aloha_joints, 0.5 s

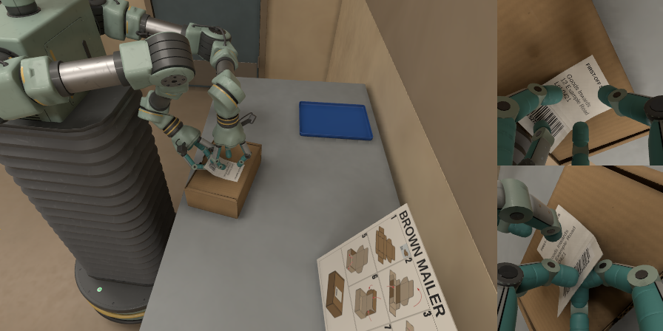R joints 100 -17 -141 121 -163 100 133, 428 -2 101, 70 -13 -70, -69 12 -71, 0, tips 0 -10 132, 4 2 133, -6 2 132. L joints 75 11 -86 90 -141 111 32, 485 -5 125, 0 0 -100, 99 -17 0, 42, tips 0 29 147, 25 -14 146, -25 -14 147. Torso joints 430. Base. Camera 632 -672 802, -9 69 -72, 99 14 0
[1.316, 0.198, -1.496, 1.567, -2.458, 1.945, 0.551, 0.29, 0.000, 0.029, 0.147, 0.025, -0.014, 0.146, -0.025, -0.014, 0.147, 1.740, -0.302, -2.459, 2.112, -2.846, 1.750, 2.324, 0.00, 0.000, -0.010, 0.132, 0.004, 0.002, 0.133, -0.006, 0.002, 0.132, 0.430, 0.000, 0.000, 0.000]

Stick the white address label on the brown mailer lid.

[1.262, 0.189, -1.513, 1.553, -2.488, 1.902, 0.572, 0.30, 0.000, 0.029, 0.147, 0.025, -0.015, 0.146, -0.026, -0.014, 0.147, 1.733, -0.290, -2.452, 2.110, -2.853, 1.753, 2.309, 0.14, 0.000, 0.008, 0.116, -0.021, -0.012, 0.104, 0.019, -0.011, 0.104, 0.430, 0.000, 0.000, 0.000]
